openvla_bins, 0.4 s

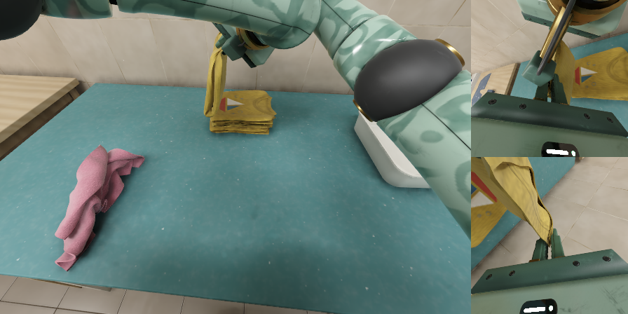R -24 -346 500, -59 -6 81, -68 -50 -53, 8. L -26 -249 413, -45 -27 85, 69 50 52, 8. Base. Head 0 49. Camera 417, 0 -66 -75

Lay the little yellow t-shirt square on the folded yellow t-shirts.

128 128 128 128 128 128 13 128 128 128 128 128 128 13 142 118 134 128 128
